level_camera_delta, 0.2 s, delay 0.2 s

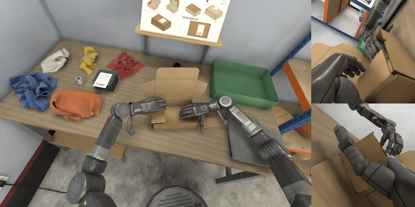R 235 744 410, -54 83 11, -81 -49 -33, 26, tips 113 59 39, 22 106 124, 2 94 125, -13 87 121, -32 102 104. L 50 651 397, 36 81 46, -90 44 -6, 74, tips 14 3 124, 21 -86 125, 4 -86 125, -13 -88 122, -27 -85 109. Base. Camera 734, 5 83 55, 100 -6 0

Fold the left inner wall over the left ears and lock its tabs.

R499511498499500500499t500499500i501501499m501496501r500500500l500501499 L499513500498500528492t501498500i500508500m500508500r500508500l500508500 B500500500
